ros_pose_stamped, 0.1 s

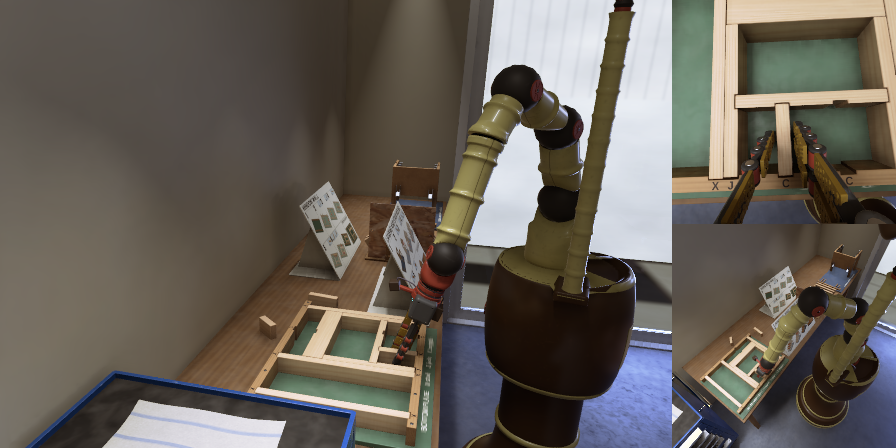R 326 468 849, 31 8 -95, 25 -97 0, 30. Base. Camera -4 1467 1506, 44 -85 -30, -89 -46 2
pose: {position: {x: 0.3256, y: 0.4677, z: 0.8488}, orientation: {x: -0.979, y: -0.125, z: -0.159, w: 0.022}}
gripper: {position: 0.0300}
base: {forward: 0.0000, left: 0.0000, turn_left: 0.000}

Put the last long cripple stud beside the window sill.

pose: {position: {x: 0.3293, y: 0.4673, z: 0.8815}, orientation: {x: -0.979, y: -0.125, z: -0.161, w: 0.024}}
gripper: {position: 0.0340}
base: {forward: 0.0001, left: -0.0002, turn_left: 0.000}
